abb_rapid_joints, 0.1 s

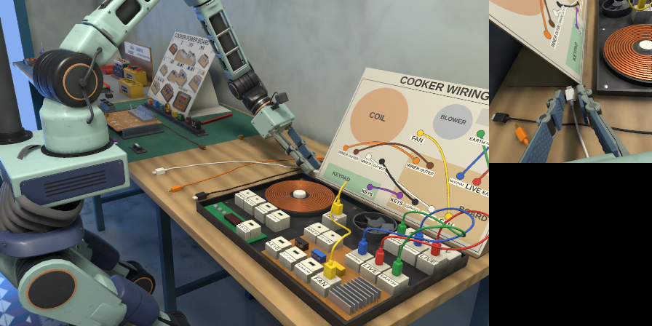R joints -11 46 -10 110 -77 43 -34, 548 -183 826, 22 -74 -64, -96 -28 -1, 25. Torso joints 303. Base. Camera -195 -942 1257, 53 76 -38, 82 -58 0
MoveAbsJ [-11.5,45.7,-10.4,110.2,-77.2,42.8,-33.6], vmax, fine, tool0;
g_MoveTo 24.8;
Set_torso [303.3];
Set_base [0.0,0.0,0.0];

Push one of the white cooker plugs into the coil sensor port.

MoveAbsJ [-11.3,45.6,-10.2,110.1,-76.9,42.8,-34.0], vmax, fine, tool0;
Set_base [-0.1,0.2,0.0];
